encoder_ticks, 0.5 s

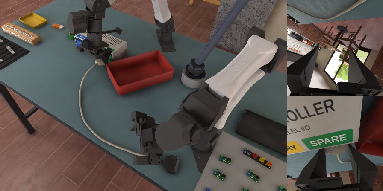R joints 28 21 96 51 84 -20, 386 -124 44, 14 18 -97, -75 66 2, 54. L joints -35 -42 148 31 49 -11, 289 330 110, 79 -25 -56, 5 94 -34, 75. Camera 322 619 665, -11 -64 -76, -99 14 3
2368,2287,3142,2626,3009,1821,54,1654,1572,3730,2404,2607,1924,75

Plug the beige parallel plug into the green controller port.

2368,2279,3151,2628,3020,1820,44,1654,1572,3730,2404,2607,1924,75
